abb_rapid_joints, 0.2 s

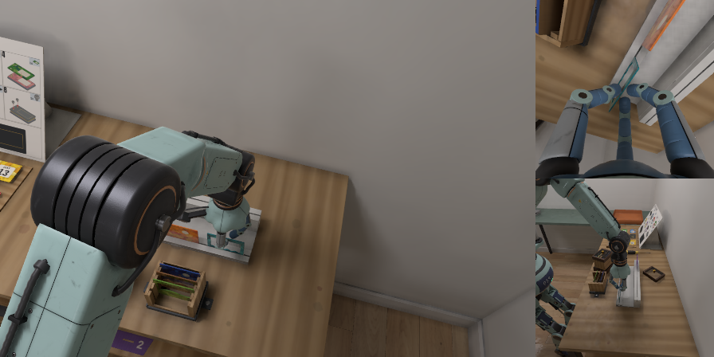R joints 6 37 95 1 41 -10, 518 -60 884, 0 0 -100, 100 5 0, 12, tips 0 -15 146, 11 6 147, -12 7 147. Torso joints 285. Base. Camera 97 -197 1701, 59 9 -80, 28 -95 10
MoveAbsJ [6.4,37.3,94.6,1.1,41.0,-10.3], vmax, fine, tool0;
g_MoveTo 11.5;
Set_thumb [0.0,-14.6,146.4];
Set_index [10.6,6.2,146.7];
Set_middle [-12.4,7.4,146.5];
Set_torso [284.6];
Set_base [0.0,0.0,0.0];

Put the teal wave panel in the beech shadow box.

MoveAbsJ [6.4,37.3,94.8,1.1,40.7,-10.3], vmax, fine, tool0;
g_MoveTo 3.5;
Set_thumb [0.0,-10.6,146.3];
Set_index [6.6,3.2,146.7];
Set_middle [-8.4,4.4,146.5];
